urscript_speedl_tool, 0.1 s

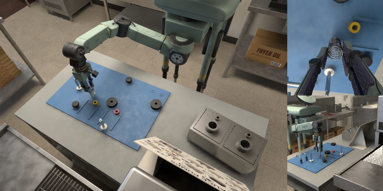R -329 783 637, 0 100 0, -35 0 -94, 29. Base. Camera 1774, -4 81 59, 100 5 0

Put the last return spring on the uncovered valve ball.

speedl(in_tool([-0.002, -0.002, -0.061, 0.00, 0.00, 0.00]), a=5)
rq_move(209)
set_base([0.000, 0.000, 0.00])
